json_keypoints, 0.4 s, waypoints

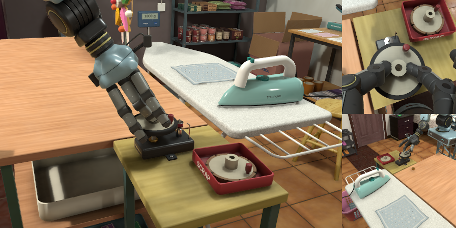R 629 157 111, 59 -14 -80, -17 -98 4, 20, tips 0 -24 175, 30 95 176, 0 20 177, -30 95 176. Camera 497 -562 432, 22 88 -41, 97 -23 4
{"arm": {"points": [558.8, 173.0, 206.6, 632.6, 176.6, 109.8, 625.6, 136.8, 111.5], "thumb": [0.0, -23.7, 175.1], "index": [30.3, 94.7, 176.2], "middle": [0.0, 20.1, 177.3], "ring": [-30.3, 94.8, 176.0]}}

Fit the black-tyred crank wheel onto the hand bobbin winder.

{"arm": {"points": [558.2, 173.1, 196.8, 630.8, 169.6, 100.5, 626.4, 144.0, 101.5], "thumb": [0.0, -0.1, 164.6], "index": [30.3, 94.3, 176.4], "middle": [0.0, -16.3, 158.8], "ring": [-30.3, 94.4, 176.1]}}
